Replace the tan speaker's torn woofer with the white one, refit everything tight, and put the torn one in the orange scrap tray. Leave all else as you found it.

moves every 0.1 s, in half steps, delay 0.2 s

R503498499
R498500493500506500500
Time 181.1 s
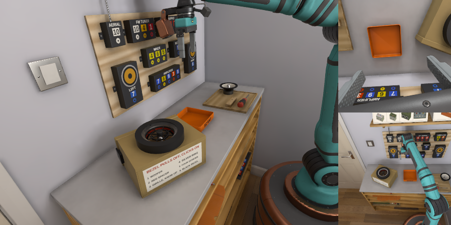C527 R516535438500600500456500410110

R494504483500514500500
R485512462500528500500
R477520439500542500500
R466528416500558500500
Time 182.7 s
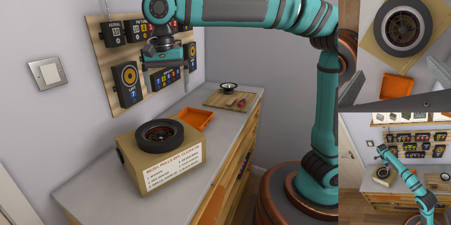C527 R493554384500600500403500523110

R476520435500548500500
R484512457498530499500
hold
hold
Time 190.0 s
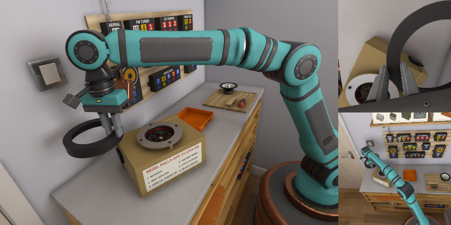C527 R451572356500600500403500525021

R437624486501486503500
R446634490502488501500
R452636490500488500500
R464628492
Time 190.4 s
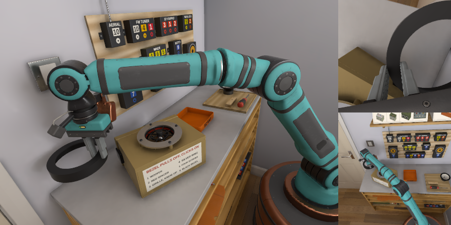C527 R437592353500600500401500514021

R476614495499494502500
R490588498
R496566500
R500540500
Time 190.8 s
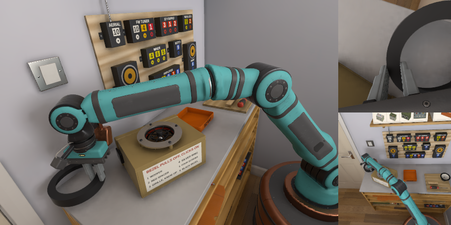C527 R432611352500600500400500510021

hold
hold
hold
R502504501500500500515
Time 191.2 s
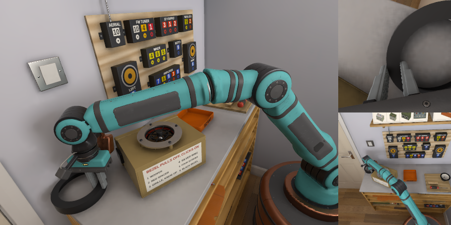C527 R432616352500600500400500510021

hold
hold
hold
hold
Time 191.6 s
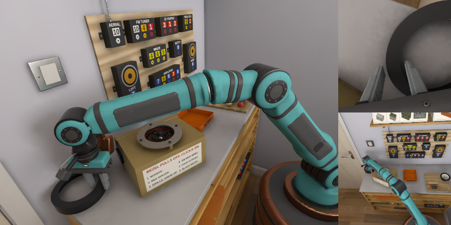C527 R432617352500600500400500510036

hold
hold
R502478501
R504456501500500500510
R509424506
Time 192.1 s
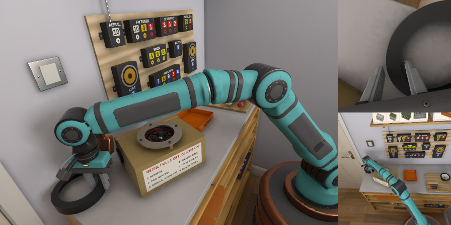C527 R432617352500600500400500510036

R515398510500502500500
R528380522502502501500
R540370531503504499500
R553370540504506500500
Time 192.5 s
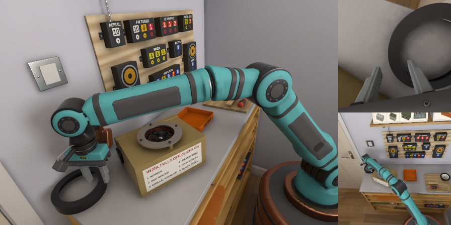C527 R433608352500600500400500510046

R563376548504506500500
R576396558504508500500
R591418570504508500500
R603448581507510498500
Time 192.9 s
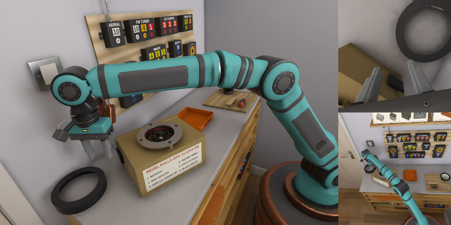C527 R441586359500600502401500513046

R612472587507512498500
R617490591507512498500
R621500592508512497500
R622504595510512497500
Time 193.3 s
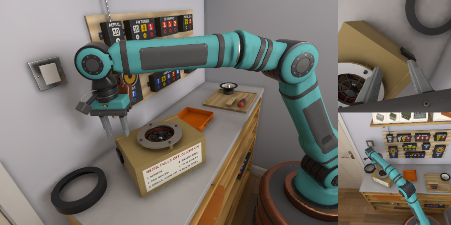C527 R454578370501600505402500518046

R621504592510512497500
R621504592509512499500
R621504592507512498500
R622504593508512497500
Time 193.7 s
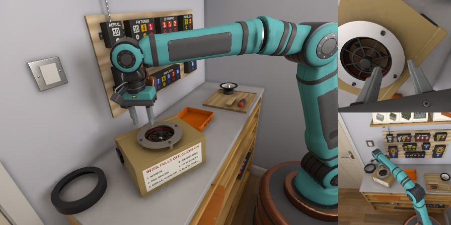C527 R473579384502600509403500524046

R621504592508512497500
R621506592508512497500
R621508592508512497500
R621510592508512497500
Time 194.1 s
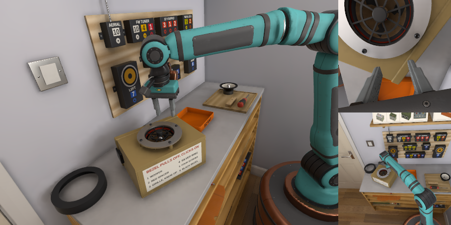C527 R494580401504599513405500531046

R621512592508512497500
R621516592508512497500
R621520592508512497500
R619522592508512497500
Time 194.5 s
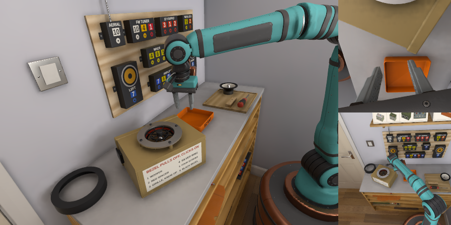C527 R510582414506599516407500537046

R619522590508512497500
R619522590509512495500
R619522590509512495500
R619522590509512495500
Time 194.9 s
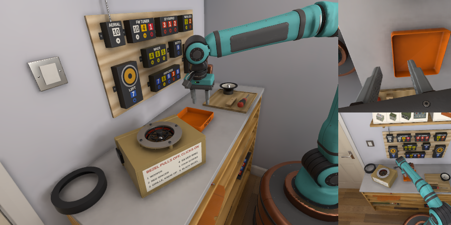C527 R529586429509598519410500543046

R619522590508512497500
R619522590508512497500
R619522590508512497500
R619522592509512495500
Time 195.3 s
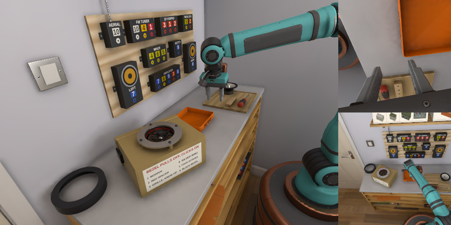C527 R550590445513597522413500550046

R618522589509512495500
R614520588509512495500
R610520582509512495500
R591516568506510496500
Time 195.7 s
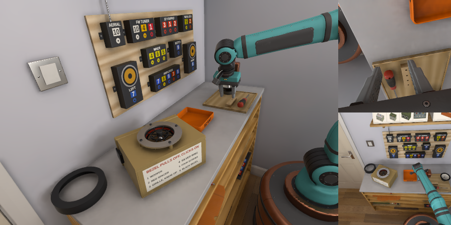C527 R566594458516596525416500555046

R570512551
R541506531503504497500
R521500517
hold
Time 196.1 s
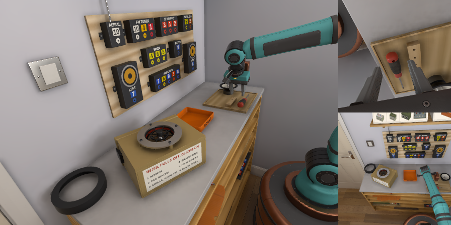C527 R582597470520594526420500560046

hold
hold
hold
hold
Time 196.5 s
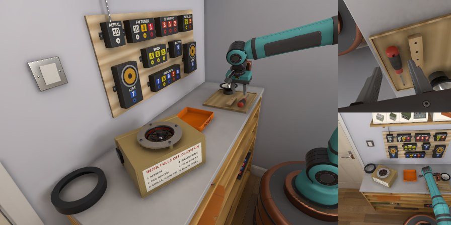C527 R584597471521594527420500560046

hold
R499500497
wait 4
R509506506506500496497
R514516514513498490497
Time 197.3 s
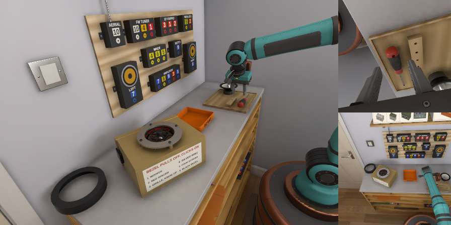C527 R583597471521594527420500560046

R523530524523496485497
R529544531529496481500
R531554531529496481500
R527558530524496484500
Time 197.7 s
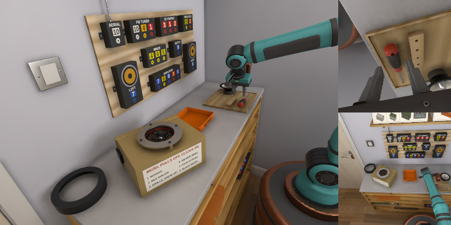C527 R586602474526589536419500559040

R521558523516498487500
R517556517509498493500
R513552511
R510544508503500499500
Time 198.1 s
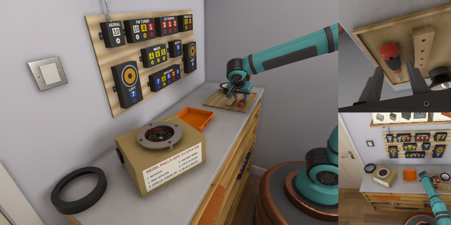C527 R589610478532583545418500558040

R507530505
hold
R502504501
hold
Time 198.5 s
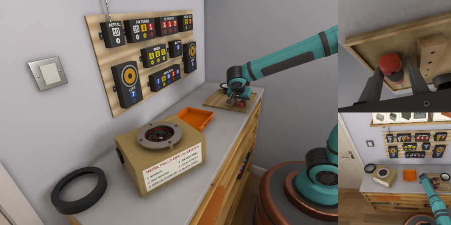C527 R591617480533582547418500558040

R501498498500500500497
R501498498500500500497
R501498498500500500497
hold
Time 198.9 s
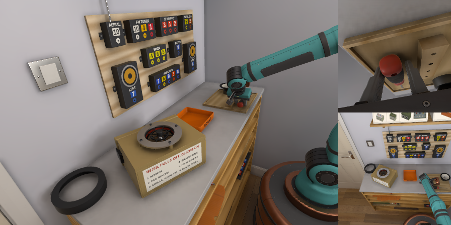C527 R591617480533582547418500558037

R502498501500500500497
hold
R502498501500500500497
hold
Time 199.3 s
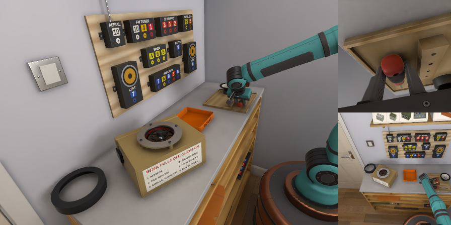C527 R591617480533582547418500558033

R501498498500500500497
R501498498500500500497
R501498498500500500497
R503498499500500500497
R503498499500500500497
R503498499500500500497
R501498498500500500497
R501494498500500500497
R499480497502500501497
R498460495502498501497
R492434488499494502497
R485416479497488503497
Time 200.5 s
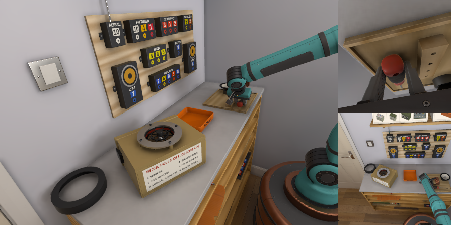C527 R590616480533582547418500558033

R471414465492470503497
R459422452489450506497
R451436440484432507497
R445450431480422507497
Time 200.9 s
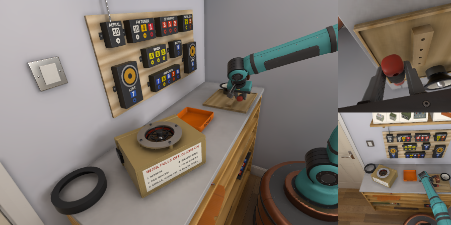C527 R588606477529583547415500552032

R440458427479416505497
R439462425477414504497
R440462423478412502497
R442460423477412499497
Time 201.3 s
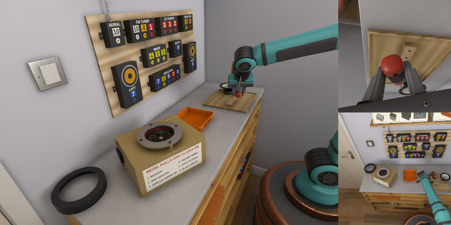C527 R580597467508588546401501516032

R445460422478412496497
R445462421478412491497
R446462419478412489497
R448462419481412488497
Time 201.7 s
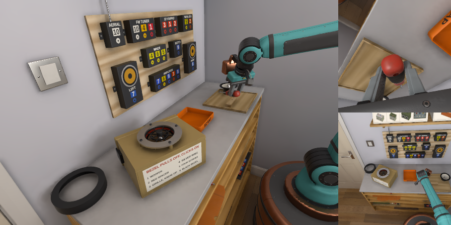C527 R570591455489593534405501468032

R449460422482412486497
R452460421482412485497
R453460423486412482497
R453462423488412480497
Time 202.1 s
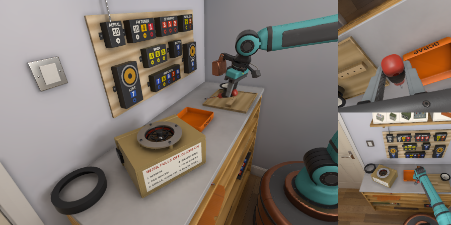C527 R562585443484597517431501428032

R455462424491414479497
R455462424492414477497
R456460425496414477497
R456460427499412476497
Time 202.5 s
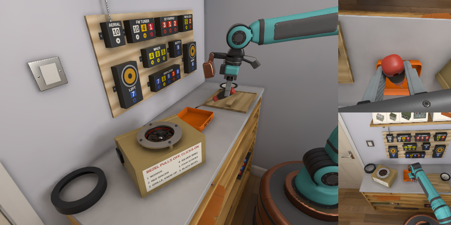C527 R554579431490599504472501404032

R456462431501414477497
R458464436502420479497
R467470448505434483497
R475476460504450489497
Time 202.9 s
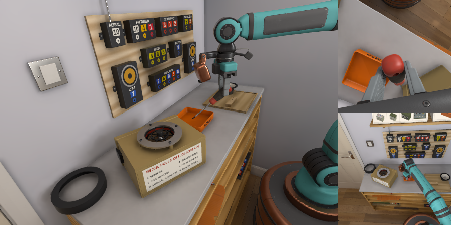C527 R547573419502600501519501402032

R486484475503470493497
R494490489501484496497
R500496496499494497497
R501498498498498499497
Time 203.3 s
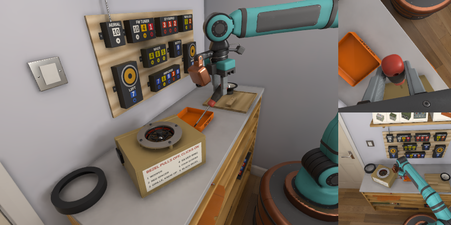C527 R542569412508599505549501413032

R503498499499500502497
R502498501499502502497
R502498501500502500497
R502498501500500500497
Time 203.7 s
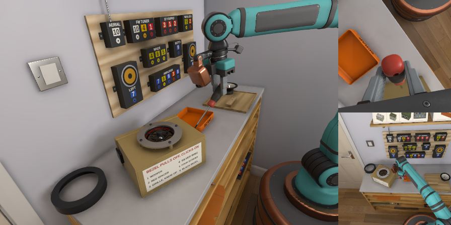C527 R542569411509599505551500414032

R500498500
R488496491
R474494483
R458486475499500502500
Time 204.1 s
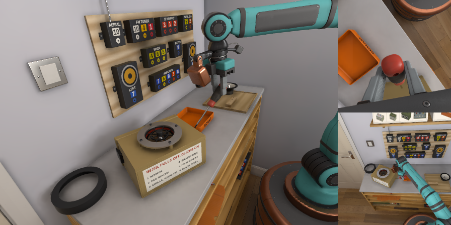C527 R542569411509599505551500414032

R452476470499500504500
R450466468
R450460468496500505508
R449458467495500507500
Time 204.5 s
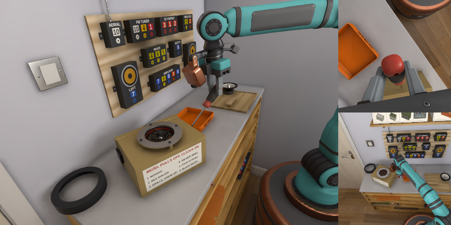C527 R536567408509599505551500414033

R447460466494500509500
R447462466494500509500
R446468468495500507500
R446474468495500507500
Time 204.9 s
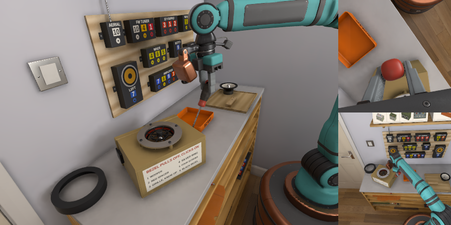C527 R528561403507600504551500414033

R450478469
R453482471498500506500
R458486475498500506508
R462488476498500506500
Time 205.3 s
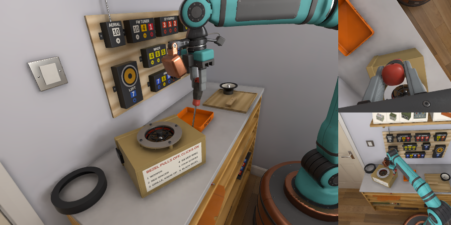C527 R518557397503600501551500414032

R467492481498500506500
R478492485
hold
R497496497497500503500
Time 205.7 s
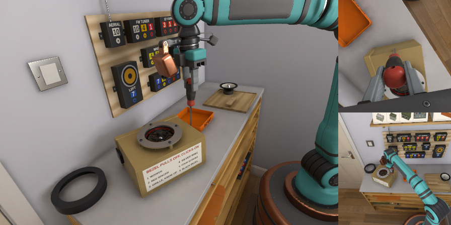C527 R513556394501600501551500414032

R500498500497500503508
R502498501
hold
hold
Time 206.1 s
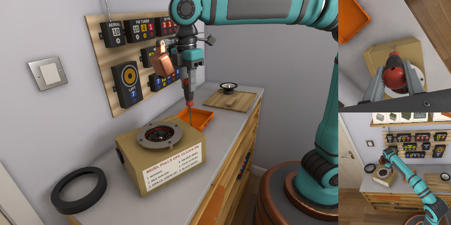C527 R511555393500600500551500414031

hold
R504478501499500502490
R507458503499502502500
R507436503499512502500
R507428503500526500500
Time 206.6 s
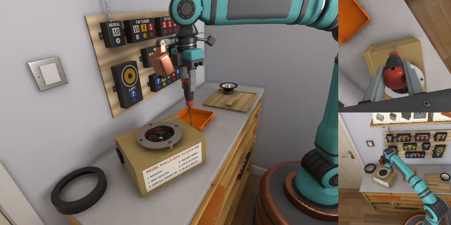C527 R511555393500600500551500414030

R501440498500556500500
R494458493500584500500
R488476487500610500500
R485486483500624500500
